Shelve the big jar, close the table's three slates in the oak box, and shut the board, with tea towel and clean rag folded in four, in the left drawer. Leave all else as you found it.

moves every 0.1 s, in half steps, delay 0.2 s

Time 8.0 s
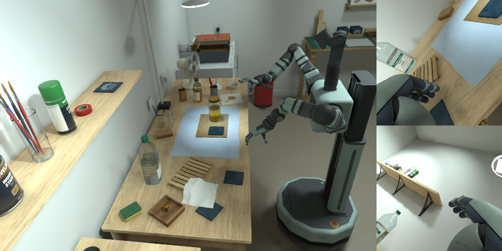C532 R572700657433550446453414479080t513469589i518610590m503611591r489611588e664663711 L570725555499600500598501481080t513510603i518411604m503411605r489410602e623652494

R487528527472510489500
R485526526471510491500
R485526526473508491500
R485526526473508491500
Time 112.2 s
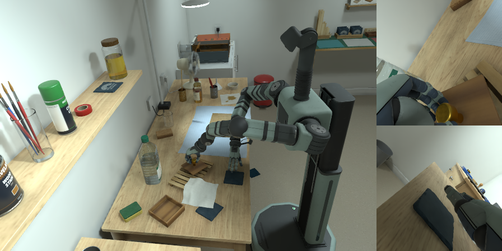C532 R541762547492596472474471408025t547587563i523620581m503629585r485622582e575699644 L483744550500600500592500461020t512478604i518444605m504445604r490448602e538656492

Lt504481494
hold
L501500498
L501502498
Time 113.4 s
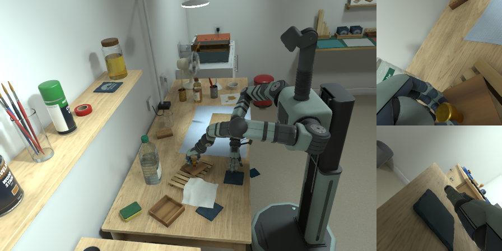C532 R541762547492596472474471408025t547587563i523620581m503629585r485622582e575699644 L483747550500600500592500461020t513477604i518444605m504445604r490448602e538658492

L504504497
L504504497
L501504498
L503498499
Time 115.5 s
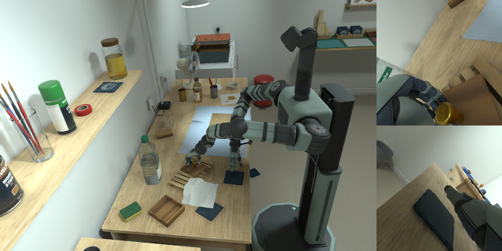C532 R541762547492596472474471408025t547587563i523620581m503629585r485622582e575699644 L483748550500600500592500461037t513486605i518436605m504436605r490438602e538659492

hold
hold
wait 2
L504480497
L506460492502498501500
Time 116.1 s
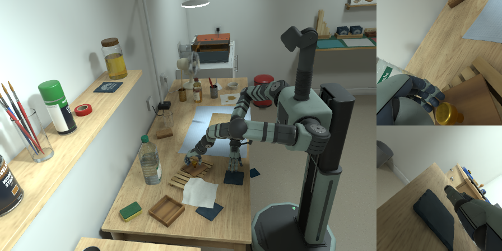C532 R541762547492596472474471408025t547587563i523620581m503629585r485622582e575699644 L483748550500600500592500461048t513491604i518431605m504430605r490430602e538659492

R503500499 L509448482504494500500
R503502499 L511450472508490497500
L516466463513484495500
R502502496 L518486453519478493500
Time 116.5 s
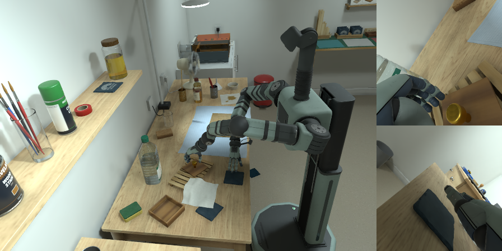C532 R541762547492596472475471408025t547587563i523620581m503629585r485622582e575699644 L484740548500600502593501464048t513491604i518431605m504430605r490430602e538651487

L518494449521474492500
R501502498 L518496449523474493500t500499500
L517496451523474493500
L519496451521474492500m500501500
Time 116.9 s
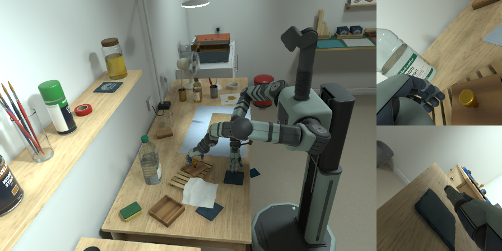C532 R541762547492596472475471408025t547587563i523620581m503629585r485622582e575700644 L487737538503599516598500480048t513491604i518431605m504430605r490430602e539649473

R503502499 L520494450521474492500
L518494449521476492500e513516431
L518496449521476492500e518516431
R501500498 L518498449521474492500i500501500r500501500
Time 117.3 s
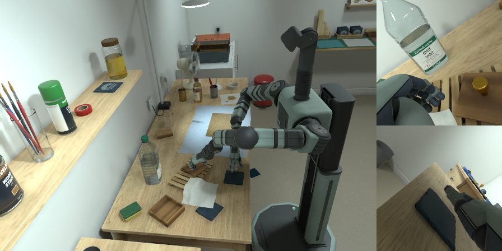C532 R541763547492596472474471408025t547587563i523620581m503629585r485622582e575700644 L491736528504594533600496499047t513490604i518431605m504431605r490430602e541651458

R500502500 L520498450523474493500
L519496451523474493500
R503502499 L520498450521476492500
L519498451521476492500t500499500
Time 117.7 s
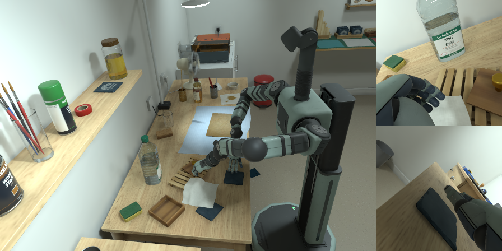C532 R541764547492596472474471408025t547587563i523620581m503629585r485622582e575700644 L494735518501587549598489518047t513490604i518431605m504431605r490431602e546653444

L519498451521474492500m500501500
R501500498 L519496451521474492500
R501502498 L521496452521474492500
R502502501 L521496452520476494500t500499500r500501500
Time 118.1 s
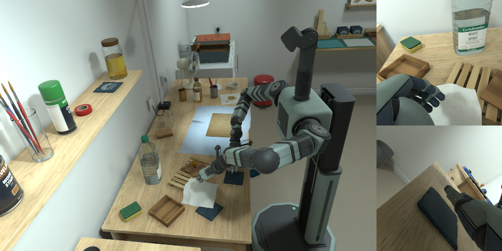C532 R541764547492596472474471408025t547587563i523620581m503629585r485622582e575700644 L498734507494578563592480533046t513490604i518431605m504431605r490431602e554656432

R502502501 L521496452522476495500i500501500
L519498451523474493500
R503500499 L518498453521474492500
R503502499 L522498455521476492500t500499500
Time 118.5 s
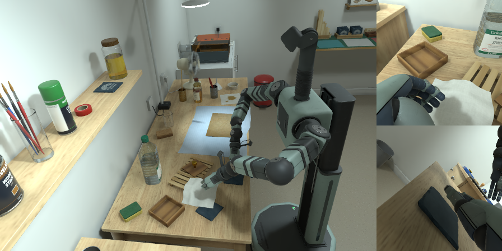C532 R541765547492596472474471408025t547587563i523620581m503629585r485622582e575701644 L501733497485567573583469546045t513489604i518432605m504432605r490432602e564660421

R502502501 L527500462522476491500
R502502501 L533506469523478489500
L537510478522480486500m500501500
L540512481523482484500m499500500r500501500
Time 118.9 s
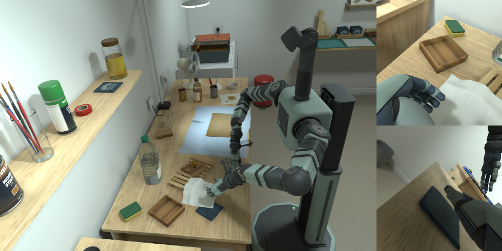C532 R541765547492596472475471408025t547587563i523620581m503629585r485622582e575701644 L506733488475556579571455554044t513489604i518432605m504432605r490432602e575663414

R500502500 L543512485526482483500i500501500m500501500
L544514483526482483500
R502502501 L544514483523482484500
L543514485523482484500
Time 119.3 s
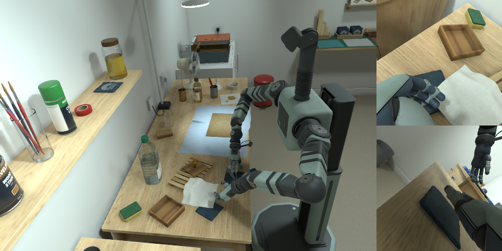C532 R541766547492596472475471408025t547587563i523620581m503629585r485622582e575701644 L514736484469544585557437553043t513489604i518433605m503432605r490432602e585667409

R502502501 L543514485525482485500
L543512485525482485500
L545512484524482483500i500501500m500501500
R502502501 L544514483524484483500
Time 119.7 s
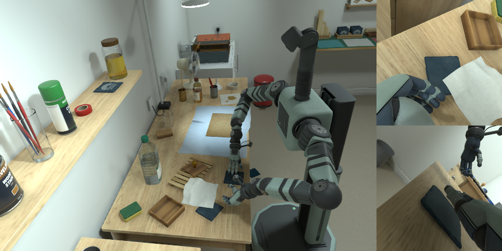C532 R541766547492596472474471408025t547587563i523620581m503629585r485622582e575701643 L523739480462532587541422547043t513489604i518433605m504433605r490432602e596671406

L543514485525484485500
L543512485525482485500t500499500r500501500
R502500501 L544512486523482484500
R502502501 L544514486523482484500e550506502
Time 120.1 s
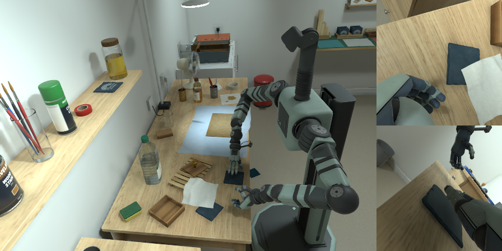C532 R541766547492596472474471408025t547587563i523620581m503629585r485622582e575701643 L532742476454521586525410536042t513488604i518434605m504434605r490432602e609675405

L543514485523482484500
R502502501 L543512485524482483500
R502502501 L543512485526482483500i500501500m500501500
L544514488525482485500
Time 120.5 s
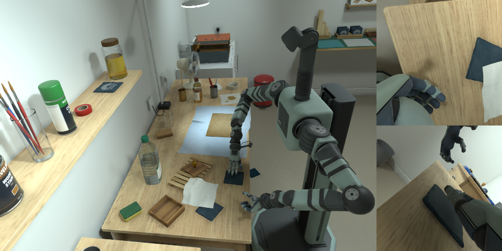C532 R541767547492596472474471408025t547587563i523620581m503629585r485622582e575702643 L541744473444513582510403522041t513488604i518434605m504434605r490433602e621676406

R502502501 L547518500519484489500
L550522515515486492500
R502502501 L554528535510490498500
L555534551505492503500e493520501
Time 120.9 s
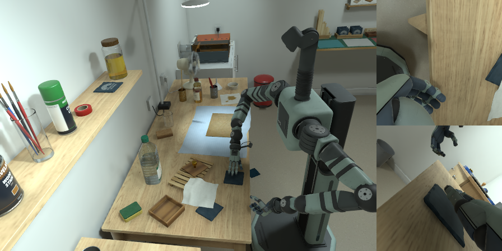C532 R541767547492596472474471408025t547587563i523620581m503629585r485622582e575702643 L550748471435506575498400506040t513488604i518434605m504435605r490433602e629677408

R500502500 L556534554503492504500e513540511
L555534551503492504500e548556525
R502500501 L549528546504494502500e560554533
R504500502 L539522539502496501500
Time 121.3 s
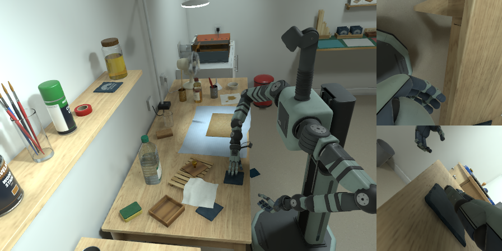C532 R541768547492596472474471408025t547587563i523620581m503629585r485622582e575702643 L562755481430502571499400501040t513488604i518435605m504435605r490433602e634685410

L523514522
L509504509
hold
hold
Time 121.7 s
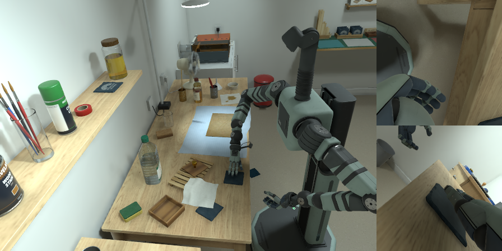C532 R541768547492596472474471408025t547587563i523620581m503629585r485622582e575702643 L568759487428500569500400500040t513488604i518435605m504435605r490433602e641691415

hold
hold
L502500501
L501500503
hold
